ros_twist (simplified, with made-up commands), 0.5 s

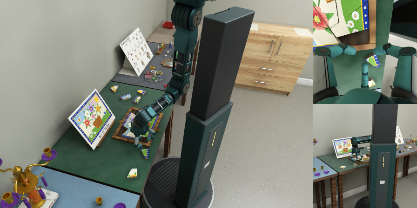R 120 221 39, -8 -13 -99, -99 9 7, 47, tips 0 -32 136, 27 16 136, -28 16 136. Base. Camera -512 751 952, 56 -55 -62, -69 -72 2

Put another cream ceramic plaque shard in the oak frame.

twist: {linear: {x: -0.143, y: 0.207, z: -0.009}, angular: {x: 0.17, y: -0.10, z: 0.41}}
gripper: {position: 0.047}
thumb: {thumb_x: 0.000, thumb_y: 0.000, thumb_z: 0.000}
index: {index_x: 0.000, index_y: 0.000, index_z: 0.000}
middle: {middle_x: 0.000, middle_y: 0.000, middle_z: 0.000}
cmd_vel: {linear: {x: 0.000, y: 0.000}, angular: {z: 0.000}}
